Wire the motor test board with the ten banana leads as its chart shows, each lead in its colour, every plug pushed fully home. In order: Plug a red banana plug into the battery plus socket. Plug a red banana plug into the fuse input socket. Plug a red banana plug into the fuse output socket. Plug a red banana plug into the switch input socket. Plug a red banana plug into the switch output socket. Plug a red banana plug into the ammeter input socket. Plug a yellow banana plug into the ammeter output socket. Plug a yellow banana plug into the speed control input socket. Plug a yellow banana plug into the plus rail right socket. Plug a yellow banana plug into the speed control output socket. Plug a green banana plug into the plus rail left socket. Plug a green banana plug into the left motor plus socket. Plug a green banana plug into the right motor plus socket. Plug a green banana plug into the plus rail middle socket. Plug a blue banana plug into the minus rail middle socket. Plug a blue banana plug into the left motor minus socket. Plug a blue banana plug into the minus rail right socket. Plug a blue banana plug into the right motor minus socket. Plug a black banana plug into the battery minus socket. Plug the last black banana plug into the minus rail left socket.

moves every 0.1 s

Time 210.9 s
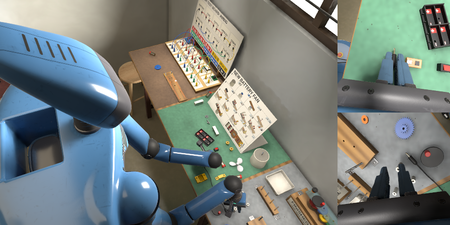C553 R580812341523596486406526522022e497776315 L542828422479583551593500538011e475770400

L501497498473500489500
L501497497473500489500
L501497497474500489500
L501497497474500489500
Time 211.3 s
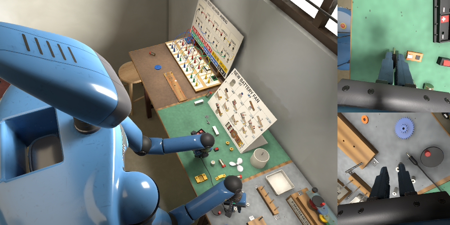C553 R580812341523596486406526522022e497776315 L542827421495599513593500538011e466774407

L502497496473500489500
L501497497474500490500
L500497501477500491500
L497498506482500493500
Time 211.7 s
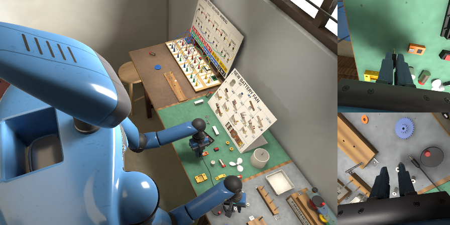C553 R580812341523596486406526522022e497776315 L543825420510596475593500537011e460775412

L495499512489500495500
L493499517495500498500
L493499515
L495500511500499500500
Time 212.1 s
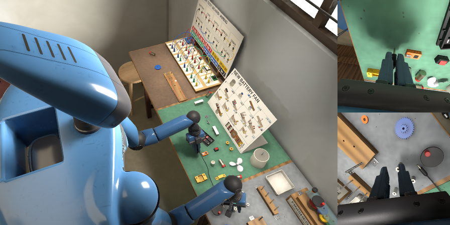C553 R580812341523596486406526522022e497776315 L540825426514593465593500538011e459775414

hold
L499500502500500500500
hold
hold
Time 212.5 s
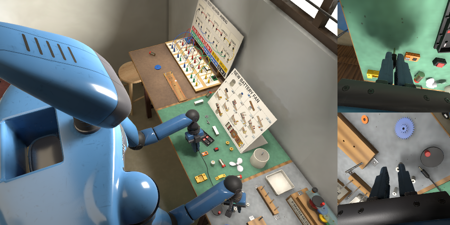C553 R580812341523596486406526522022e497776315 L539825428514593465593500538011e458775415

R498501503497498501504
R496504505492496502500
R492507509486492503500
R490509513482489505500
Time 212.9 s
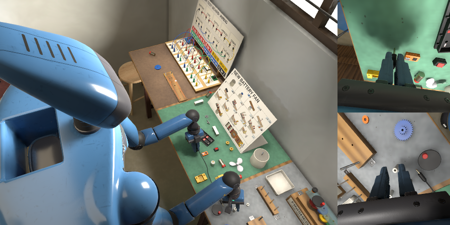C553 R578814342522595479405526515022e498775317 L539825428514593465593500538011e458775415

R488511515479487505500
R487512515477487505500
R486512516476487506500
R487511516477486506500
